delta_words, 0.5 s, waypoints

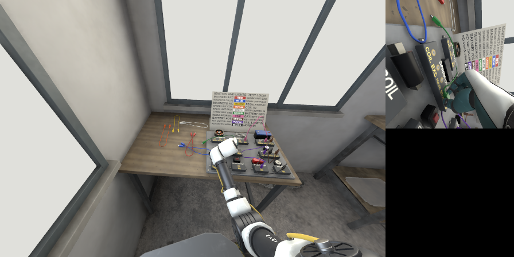R 268 617 529, 61 78 8, -14 0 99, 1, tips 15 36 125, 15 60 126, 6 43 74, -10 40 66, -22 39 59. Base. Camera 667, 1 64 77, 100 -1 0

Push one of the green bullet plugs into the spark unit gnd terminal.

R right 0 close 1t502516494i502486494m500500497r500500497l501500496 B500500500
